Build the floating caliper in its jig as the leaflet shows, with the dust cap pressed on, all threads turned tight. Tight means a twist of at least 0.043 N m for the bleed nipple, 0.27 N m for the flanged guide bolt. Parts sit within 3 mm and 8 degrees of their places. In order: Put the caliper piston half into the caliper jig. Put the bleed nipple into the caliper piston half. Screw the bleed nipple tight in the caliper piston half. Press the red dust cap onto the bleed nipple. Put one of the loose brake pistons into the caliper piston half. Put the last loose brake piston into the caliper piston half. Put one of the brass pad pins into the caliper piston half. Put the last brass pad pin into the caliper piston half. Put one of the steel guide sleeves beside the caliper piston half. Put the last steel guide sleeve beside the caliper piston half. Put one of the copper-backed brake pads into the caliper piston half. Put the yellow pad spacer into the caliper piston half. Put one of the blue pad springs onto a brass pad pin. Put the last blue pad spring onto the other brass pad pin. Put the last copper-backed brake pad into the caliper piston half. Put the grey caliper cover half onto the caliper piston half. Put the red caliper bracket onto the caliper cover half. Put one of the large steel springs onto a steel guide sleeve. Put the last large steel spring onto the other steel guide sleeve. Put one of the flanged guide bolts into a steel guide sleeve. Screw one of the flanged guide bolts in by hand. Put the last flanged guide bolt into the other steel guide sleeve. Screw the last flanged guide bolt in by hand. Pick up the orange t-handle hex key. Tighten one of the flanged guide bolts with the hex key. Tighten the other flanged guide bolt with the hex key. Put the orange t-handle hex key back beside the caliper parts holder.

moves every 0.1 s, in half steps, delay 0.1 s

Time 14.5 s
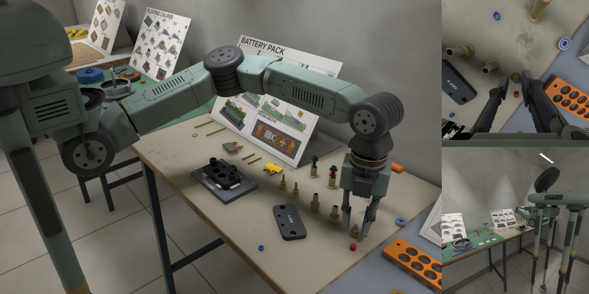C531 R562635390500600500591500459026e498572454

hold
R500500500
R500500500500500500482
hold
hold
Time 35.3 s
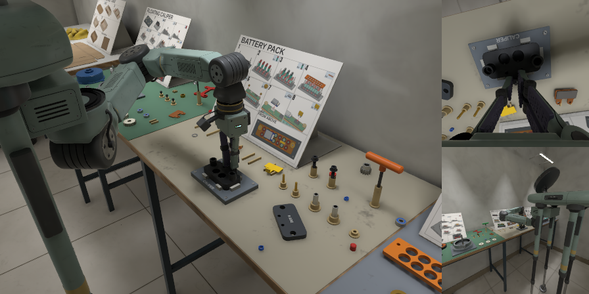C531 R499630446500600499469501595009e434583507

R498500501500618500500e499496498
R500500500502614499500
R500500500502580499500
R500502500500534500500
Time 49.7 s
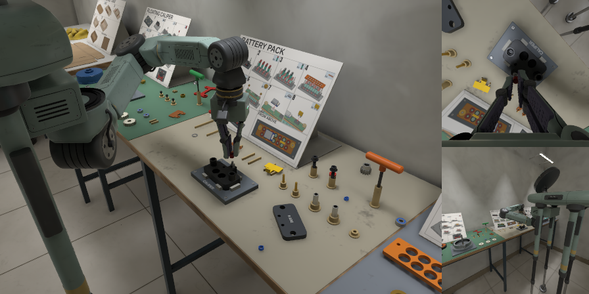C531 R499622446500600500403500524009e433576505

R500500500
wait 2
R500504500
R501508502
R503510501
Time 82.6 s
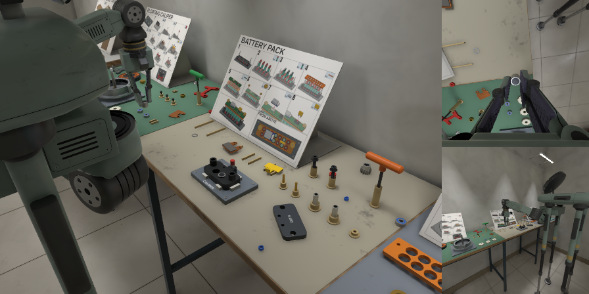C531 R436606499499600501411500455018e372567438

R583500410e509480499
R584500411e514494515
R584500411e520506530
R583500410e527498533
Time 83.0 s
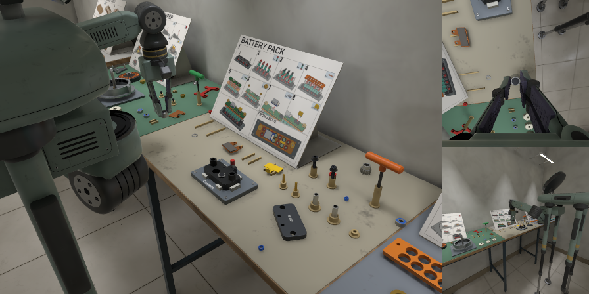C531 R454606479500600501411500455018e374563438

R583500410e535488535
R583500412497502499500e546498549
R584502411e557492552
R580506416e563492553
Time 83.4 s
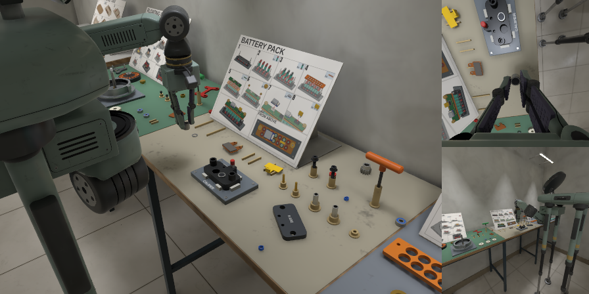C531 R471607460499600501410500456018e382562447

R577512418e571498555
R565536433e560502545
R549558449e550520544
R527568472e531548544
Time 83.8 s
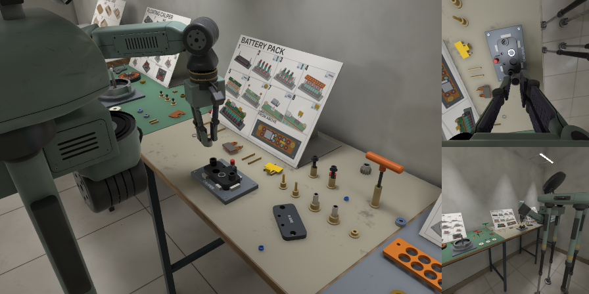C531 R486612445499600500410499456018e396560457

R512568488e514548531
R505554497e502530515
R502534499
R500516500
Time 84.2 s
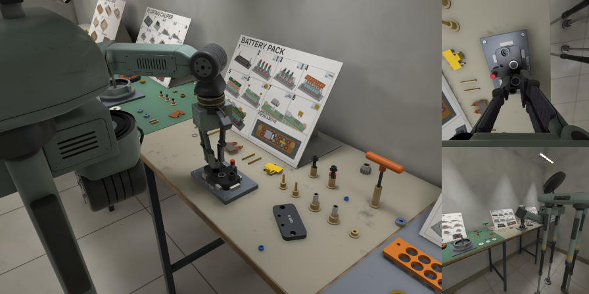C531 R488625442500600500410500456018e401568464

hold
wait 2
R500500500
R498504501
R498508501
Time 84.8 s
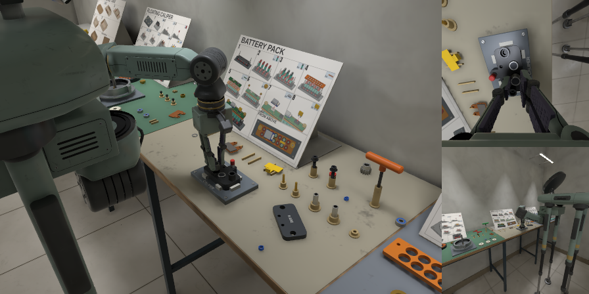C531 R488626442500600500410500456018e401569464

R500510500
R500510500
R500510500
R500510500
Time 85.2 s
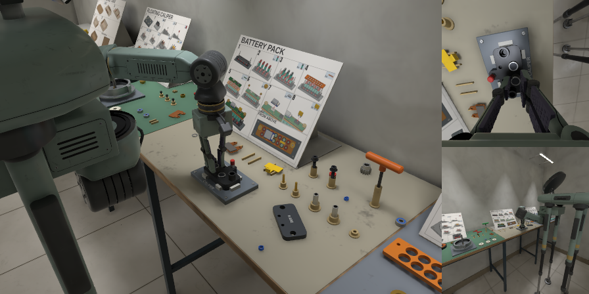C531 R488628442500600500410500456018e401570464

R500510500
R500508500
hold
R500502500502500499500
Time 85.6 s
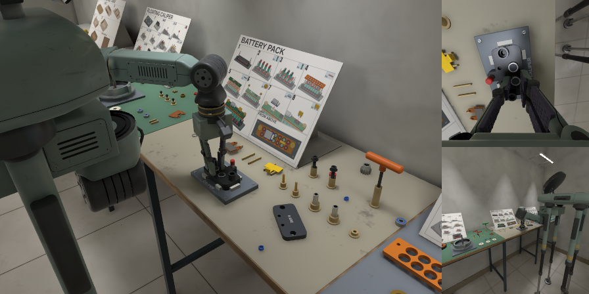C531 R488630442500600500410500456018e401571464

hold
hold
R500498500500500500510
R500500500500500500508
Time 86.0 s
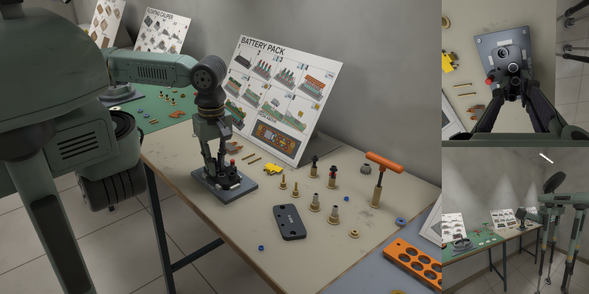C531 R488630442500600500410500456018e400571464

R500500500
hold
hold
hold
R500480500
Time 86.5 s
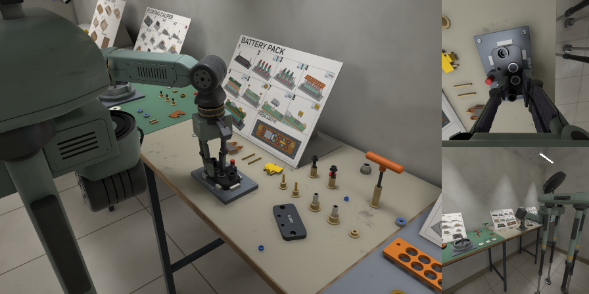C531 R488630442500600500410500456026e400571464

R502458499500500500494
R509442495
R521436492
R545454482
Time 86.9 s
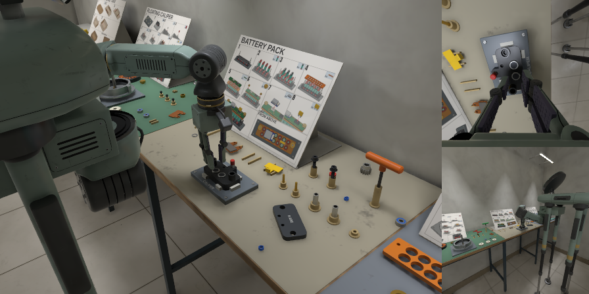C531 R489623442501600501410501456022e401568463

R571476474e589482530
R591492466e617496539
R607498461e638508538
R614500457e646510528
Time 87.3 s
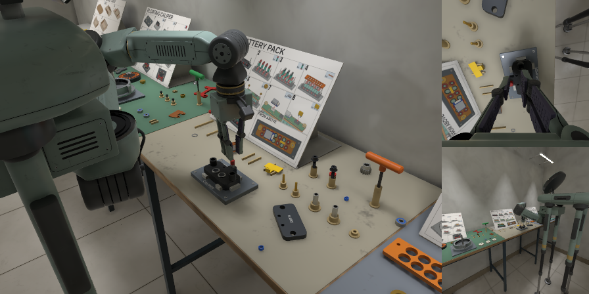C531 R503616436500600500410500456020e419563469

R612502458e637500510
R604502460
R591506466e602508494
R573522474e585536502
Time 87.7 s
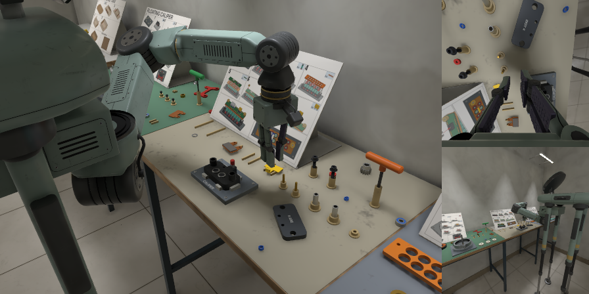C531 R526616427499600500410499456020e448563471

R551540483e559540504
R527542491
R509532495
R500518500
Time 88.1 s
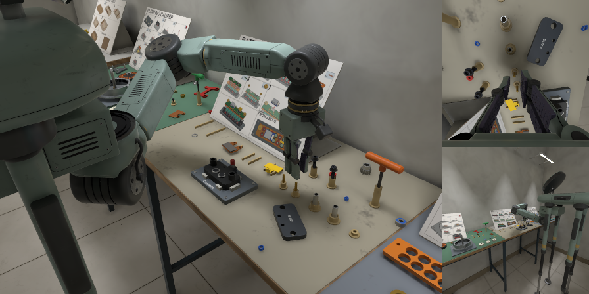C531 R538622423499600500410500456020e462569471

hold
hold
R500500500
R500502500
R501516502
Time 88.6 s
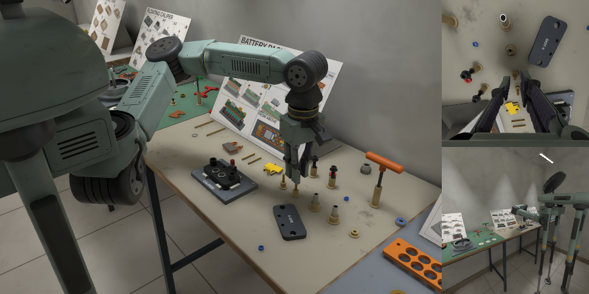C531 R538625423500600500410500456020e462570472

R501528502
R500532500498500501500
R500526500
R500516500
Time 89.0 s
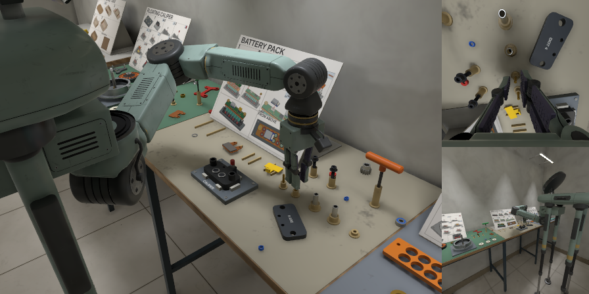C531 R538629423500600500410500456020e462572472

hold
hold
R500500500500500500480
hold
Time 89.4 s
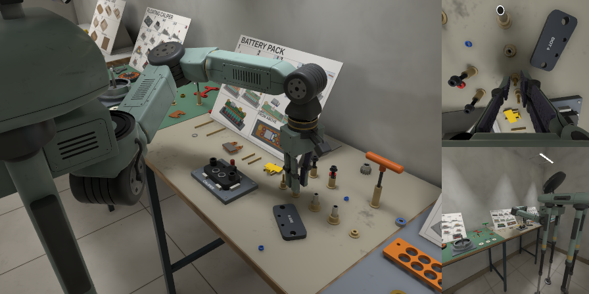C531 R538631423500600500410500456020e462573473

hold
hold
hold
hold
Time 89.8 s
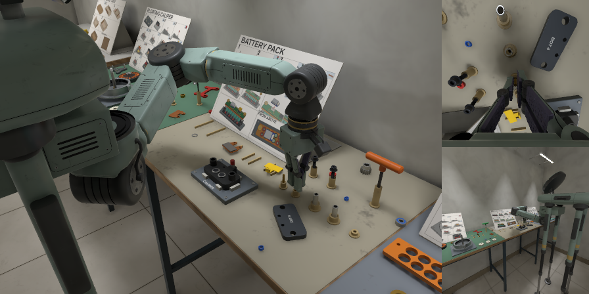C531 R538631423500600500410500456005e462573473

hold
hold
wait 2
R500482500
R500462500
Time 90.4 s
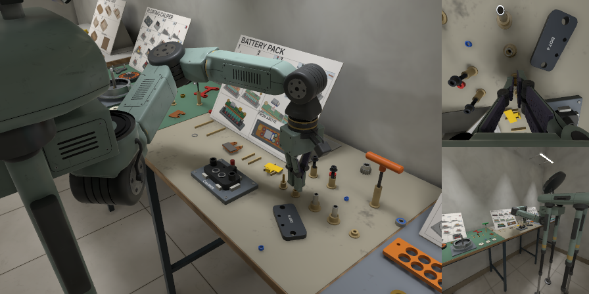C531 R538631423500600500410500456005e462573473

R493438504
R479420508
R455420518
R428434527
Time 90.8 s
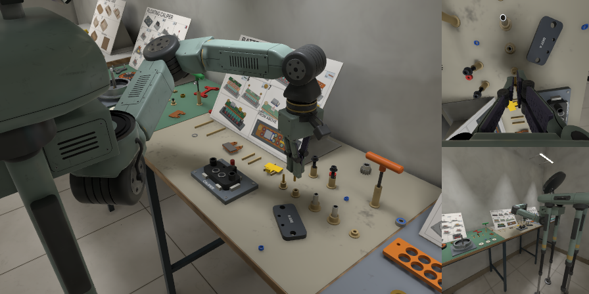C531 R536619424500600500410500456005e460568471

R407460535
R400484540
R402496539
R407502535
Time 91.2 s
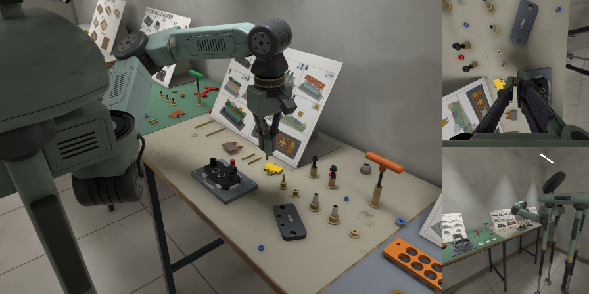C531 R518609431501600500410501456005e440567473

R421514532e409520492
R436526525e412502483
R458542516e440502485
R481552507
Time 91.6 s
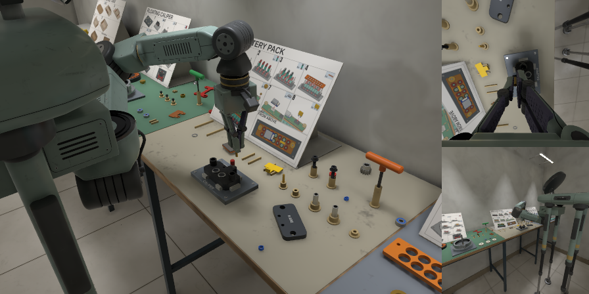C531 R501612438500600500410500456005e419571472

R495548503
R498534501
hold
R500504500
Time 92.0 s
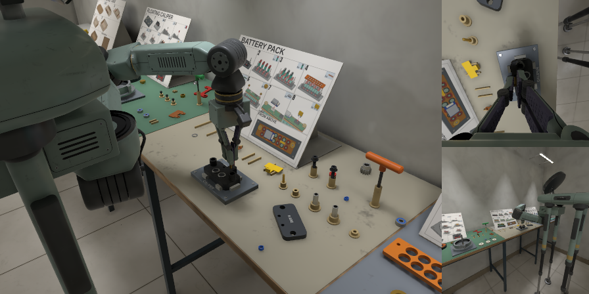C531 R498621439500600500410499456005e415574471

hold
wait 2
R499502498
R499506498
R500510500
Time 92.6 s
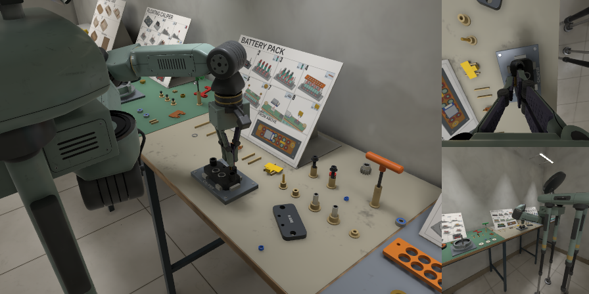C531 R498622439500600500410500456005e415574472

R500510500
R500510500
R500510500
R500512500
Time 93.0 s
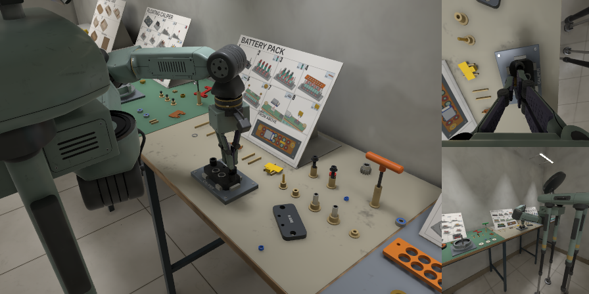C531 R498624439500600500410500456005e415575472

R500510500
R500506500
hold
hold
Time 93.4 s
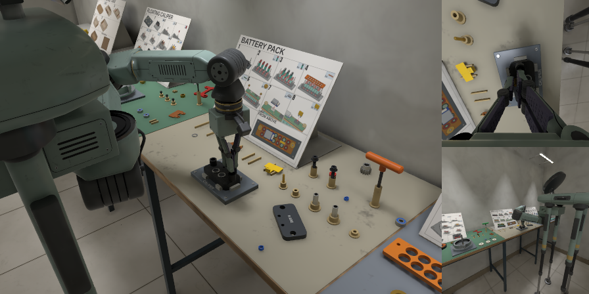C531 R498626438500600500410500456005e415576472

R500500500502500499510
R500500500502500499507
R500500500500500500500
hold
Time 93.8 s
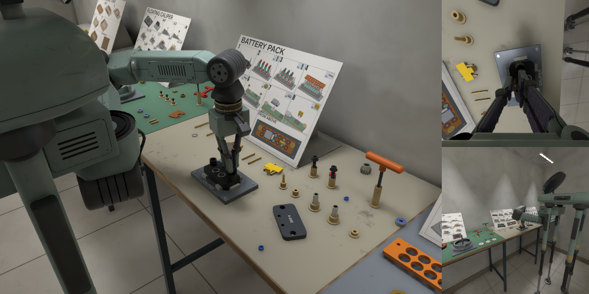C531 R498626438500600500410500456014e415576472

hold
hold
R502482499
R506462499500500500507
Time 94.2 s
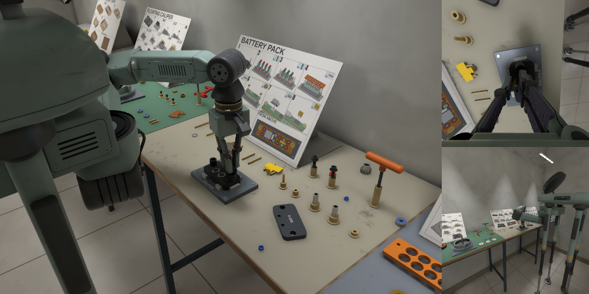C531 R498626438500600500410500456013e415576472

R524456497
R548462494
R574478490
R590494490
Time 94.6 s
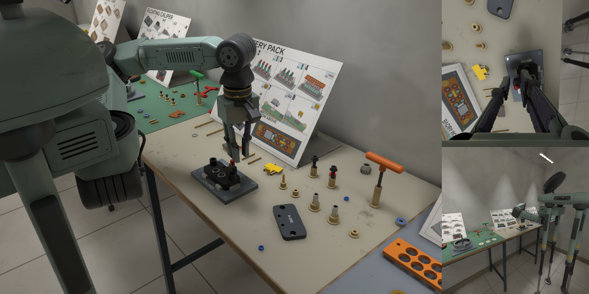C531 R506617438500600500410500456020e421571472

R594500490
R587504489
R572518491
R552532494
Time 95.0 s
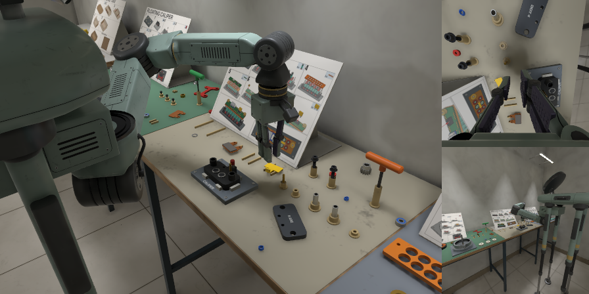C531 R525618435499600500410499456020e442567473

R528536497
R511530498
R500518500
hold
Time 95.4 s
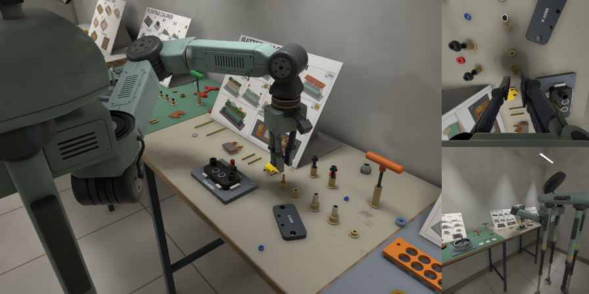C531 R530624434500600500410500456020e449569473

hold
hold
R500514500
R501528502
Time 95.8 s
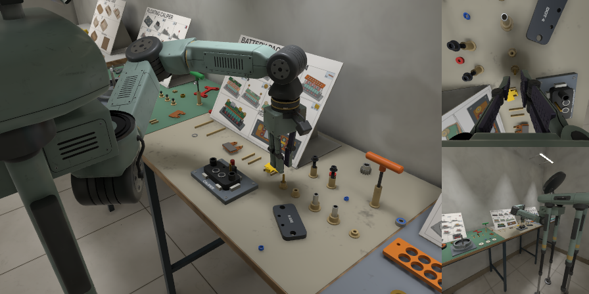C531 R530625434500600500410500456020e449570474

R501532502
R500526500
R499516498
hold
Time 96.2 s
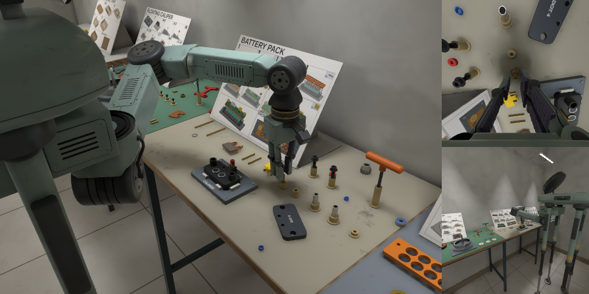C531 R530631435500600500410500456020e449572474

hold
R501498502500500500480
hold
R500500500
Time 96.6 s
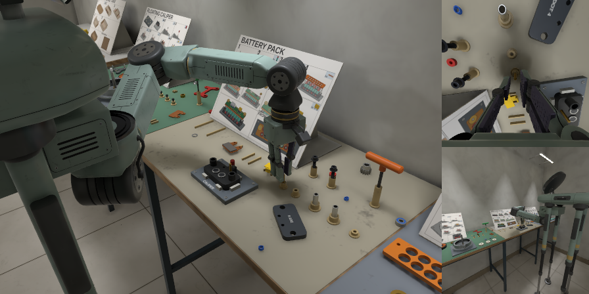C531 R530631435500600500410500456016e449573475

hold
hold
hold
hold
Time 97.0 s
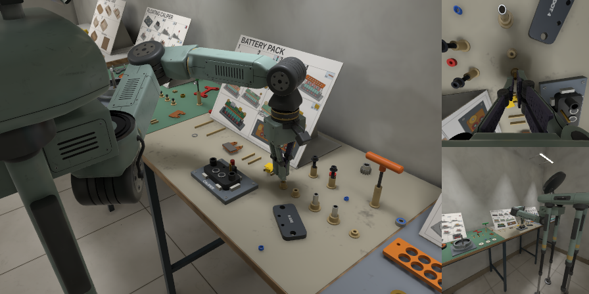C531 R530631435500600500410500456005e449573475

hold
R500482500
R498462501
R492436502
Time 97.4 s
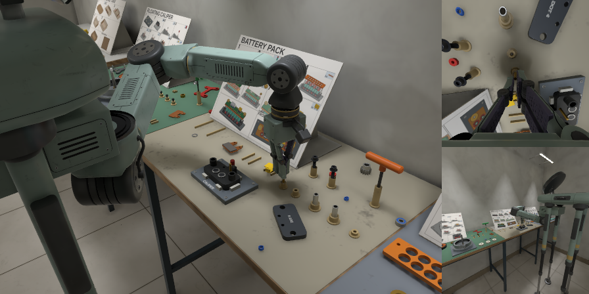C531 R530629435500600500410500456005e449572474

R483420506
R457418514
R432432523
R411456531
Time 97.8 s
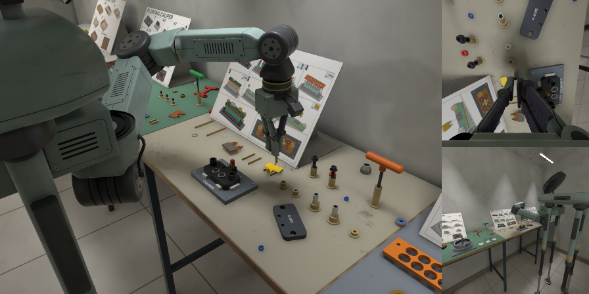C531 R524613437501600500410501456005e443566473

R400478535
R399494533
R408504530
R426518524e417518483
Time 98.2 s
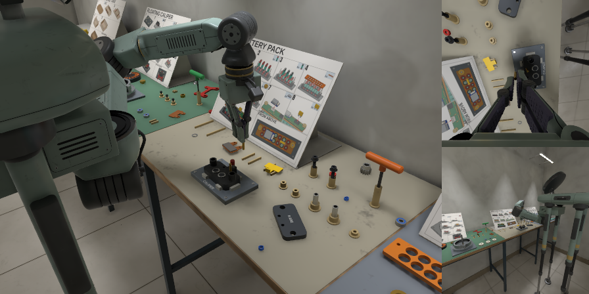C531 R503608444501600500410501456005e422568471

R440534520e422500472
R463548513e448502480
R485556507e476518496
R497548502
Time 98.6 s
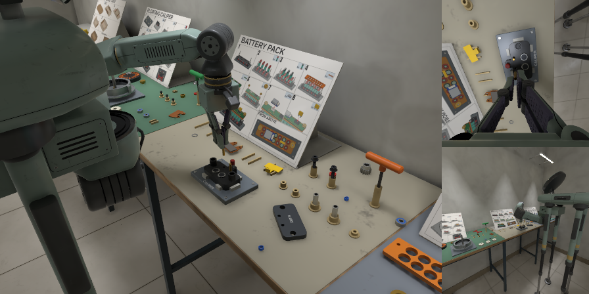C531 R493616447500600500410500456005e406571467

R500532500
R500514500
hold
hold
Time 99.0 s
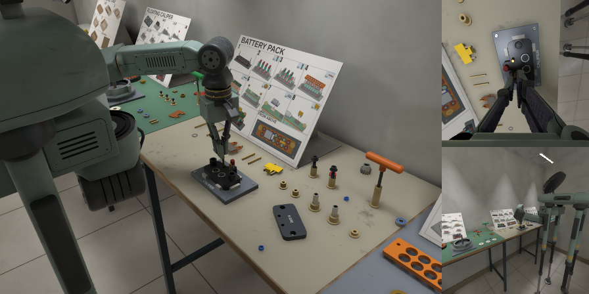C531 R492622448500600500410500456005e405574468

hold
R502502499
R502506499
R499508498
R499510498
R500510500
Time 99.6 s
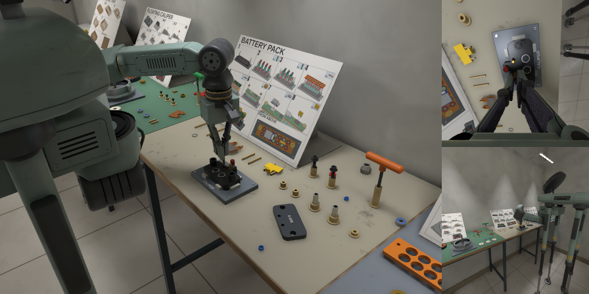C531 R493623447500600500410500456005e405574468

R501510502
R500512500
R500512500
R500508500
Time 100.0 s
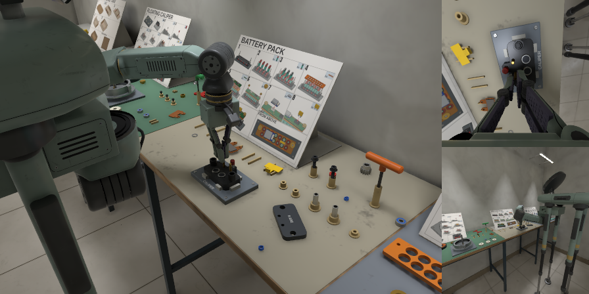C531 R493625447500600500410500456005e405575468

hold
hold
R500502500500500500510
R500502500500500500507
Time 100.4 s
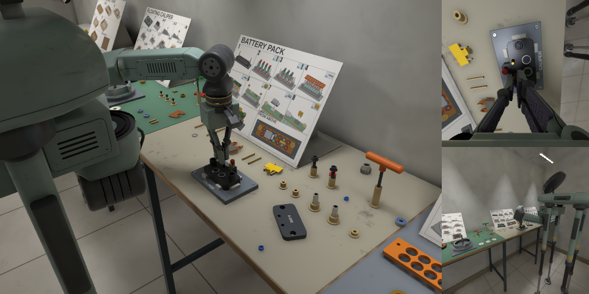C531 R493626448500600500410500456005e405576468

hold
hold
hold
hold
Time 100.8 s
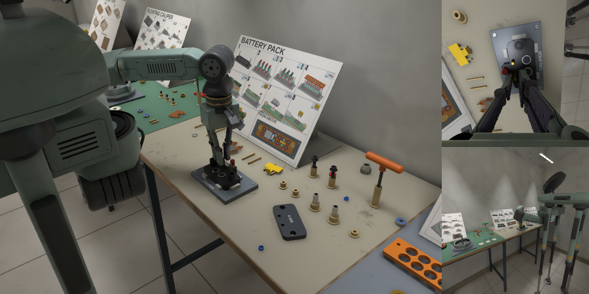C531 R493626448500600500410500456013e405576468

R500496500
R500482500
R503466498500500500513
R517452490
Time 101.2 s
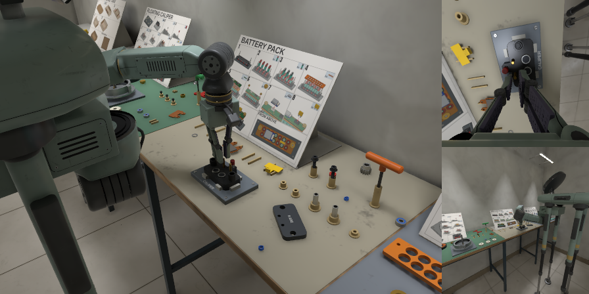C531 R493624447500600500410500456013e405575468

R533450478
R554468465
R571486455
R585498444
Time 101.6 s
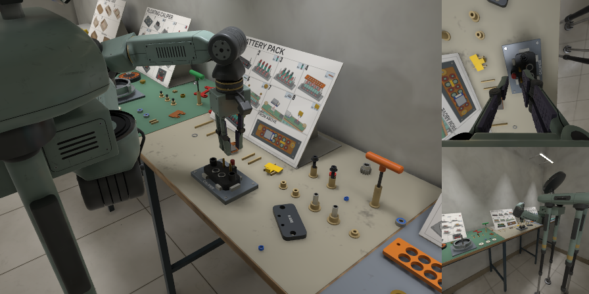C531 R501615442500600500410500456026e414568469

R592500440
R595500437e627498512
R597500436e630506506
R595502437
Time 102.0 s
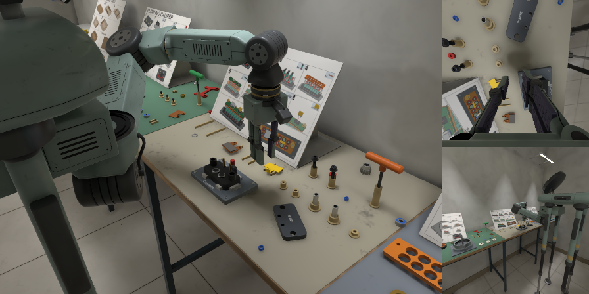C531 R521615429499600500410500456026e439563472

R594502439e617504485
R586502445e611526486
R573508454
R552524466
